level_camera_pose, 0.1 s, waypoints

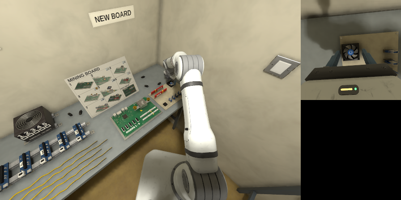R 188 658 750, 25 94 21, 64 0 -77, 70. Base. Head 11 51. Camera 694, 0 78 63, 100 0 0
R547665437525594521564500423070 B500500500 E500500

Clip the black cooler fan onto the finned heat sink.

R547669438 E498495
